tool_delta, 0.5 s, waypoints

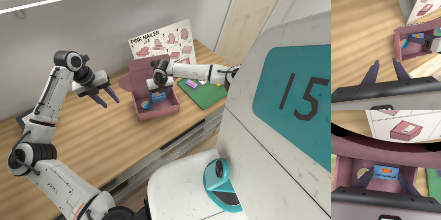R -20 704 554, -7 98 20, 95 0 31, 84. L -235 583 416, 24 97 8, 92 -26 30, 50. Base. Camera 744, 2 84 54, 100 -3 0

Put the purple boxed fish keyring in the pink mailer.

R500500483500500500512 L500500500 B500500500
